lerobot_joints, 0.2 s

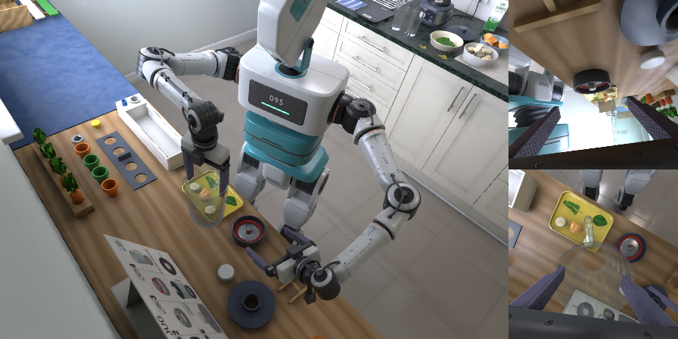R joints 111 19 -94 89 110 -94 -111, 453 -52 1088, 0 0 -100, -1 100 0, 107. L joints 81 47 -100 67 -29 87 -108, 449 173 960, -38 -78 -49, 90 -44 0, 128. Torso joints 388. Base. Camera 1007 376 1939, -60 -30 -75, -51 86 7
{"right_j1.pos": 111.4, "right_j2.pos": 19.2, "right_j3.pos": -93.7, "right_j4.pos": 88.6, "right_j5.pos": 109.8, "right_j6.pos": -94.1, "right_j7.pos": -111.0, "right_grip.pos": 84, "left_j1.pos": 81.4, "left_j2.pos": 47.3, "left_j3.pos": -99.5, "left_j4.pos": 67.2, "left_j5.pos": -29.3, "left_j6.pos": 86.7, "left_j7.pos": -107.6, "left_grip.pos": 100, "t1.pos": 387.5, "forward.pos": 0.0, "left.pos": 0.0, "turn_left.pos": 0.0}

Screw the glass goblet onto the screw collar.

{"right_j1.pos": 111.1, "right_j2.pos": 12.0, "right_j3.pos": -92.1, "right_j4.pos": 86.6, "right_j5.pos": 110.7, "right_j6.pos": -93.5, "right_j7.pos": -103.5, "right_grip.pos": 91, "left_j1.pos": 81.4, "left_j2.pos": 47.4, "left_j3.pos": -99.6, "left_j4.pos": 67.5, "left_j5.pos": -29.5, "left_j6.pos": 86.5, "left_j7.pos": -107.6, "left_grip.pos": 100, "t1.pos": 387.8, "forward.pos": 0.0, "left.pos": 0.0, "turn_left.pos": 0.0}
